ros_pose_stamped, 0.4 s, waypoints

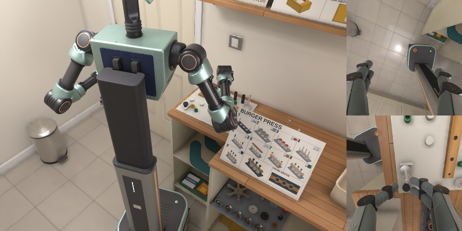R 348 -333 144, 0 0 -100, 94 -33 0, 23, tips 0 -21 146, 12 20 147, -12 19 147. L 215 282 127, 0 0 -100, 0 -100 0, 126, tips 0 75 145, 12 -74 147, -12 -74 147. Base. Camera -922 -514 1203, 70 26 -66, 32 -95 -3
right_pose: {position: {x: 0.3478, y: -0.3330, z: 0.1438}, orientation: {x: 0.815, y: 0.579, z: -0.001, w: 0.002}}
right_gripper: {position: 0.0231}
right_thumb: {thumb_x: 0.0000, thumb_y: -0.0207, thumb_z: 0.1455}
right_index: {index_x: 0.0115, index_y: 0.0197, index_z: 0.1468}
right_middle: {middle_x: -0.0115, middle_y: 0.0193, middle_z: 0.1465}
left_pose: {position: {x: 0.2146, y: 0.2821, z: 0.1268}, orientation: {x: 1.000, y: 0.000, z: 0.001, w: 0.000}}
left_gripper: {position: 0.1261}
left_thumb: {thumb_x: 0.0000, thumb_y: 0.0751, thumb_z: 0.1454}
left_index: {index_x: 0.0115, index_y: -0.0741, index_z: 0.1465}
left_middle: {middle_x: -0.0115, middle_y: -0.0741, middle_z: 0.1465}
base: {forward: 0.0000, left: 0.0000, turn_left: 0.000}

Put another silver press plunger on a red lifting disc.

right_pose: {position: {x: 0.3503, y: -0.3337, z: 0.0950}, orientation: {x: 0.815, y: 0.579, z: 0.000, w: 0.004}}
right_gripper: {position: 0.0182}
right_thumb: {thumb_x: 0.0000, thumb_y: -0.0167, thumb_z: 0.1455}
right_index: {index_x: 0.0115, index_y: 0.0147, index_z: 0.1468}
right_middle: {middle_x: -0.0115, middle_y: 0.0153, middle_z: 0.1465}
left_pose: {position: {x: 0.2143, y: 0.2828, z: 0.1267}, orientation: {x: 1.000, y: 0.000, z: 0.002, w: 0.001}}
base: {forward: -0.0003, left: 0.0005, turn_left: 0.000}
